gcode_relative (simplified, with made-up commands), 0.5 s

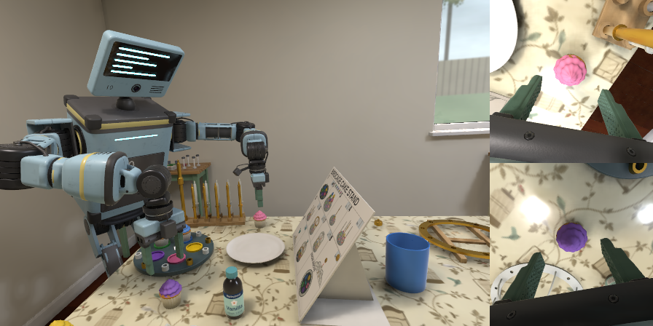R 580 -180 119, -1 0 -100, 0 100 0, 74. L 495 310 113, 0 1 -100, -71 71 1, 74. Base. Camera 1138 -480 470, -66 73 -19, 75 66 -6

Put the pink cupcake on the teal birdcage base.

T2 G91 G1 X0.3 Y3.4 Z-17.5 A0.0 B0.2 C0.0 S74.0
